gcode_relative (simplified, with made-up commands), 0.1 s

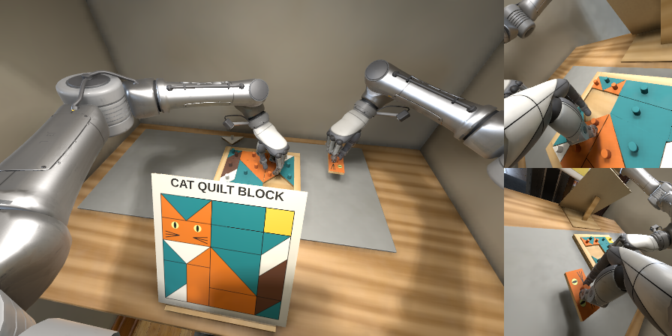R 667 -182 90, 0 -1 -100, -58 81 -1, 0, tips 16 38 135, 17 61 136, 7 48 70, -11 46 61. L 608 27 64, 0 0 -100, 51 86 -1, 11, tips 15 -31 134, 16 -69 135, 8 -47 72, -11 -44 65. Base. Camera 138 12 543, 69 11 -71, 16 -99 0

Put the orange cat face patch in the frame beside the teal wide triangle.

T1 G91 G1 X-11.1 Y25.4 Z0.7 A0.4 B0.0 C-5.9 S0.0
T2 G91 G1 X5.1 Y4.5 Z4.5 A0.5 B0.0 C5.8 S11.3
T2 M100 (ring) 0.0 0.5 1.3
